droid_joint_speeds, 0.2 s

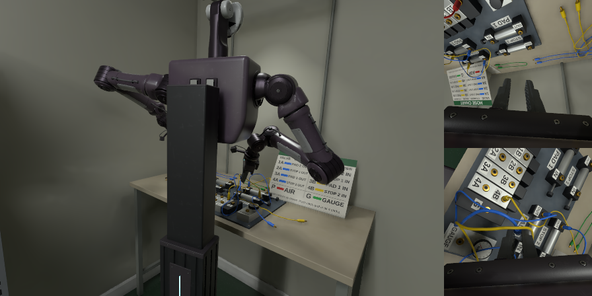R joints 8 34 -42 129 -75 -59 20, 315 -32 1017, 28 33 -90, 87 31 39, 11. L joints 51 106 -76 120 -24 18 65, 430 349 1127, 50 -49 -71, 71 71 1, 24. Torso joints 912. Base. Camera -699 -360 1339, 90 40 -16, 41 -91 4

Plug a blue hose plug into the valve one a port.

[0.72, -0.45, -0.80, -0.49, 0.14, 0.34, 0.99, 1.00, 0.00, 0.02, -0.01, 0.02, 0.01, 0.00, 0.00, 0.79, 0.001, 0.000, 0.000, 0.00]
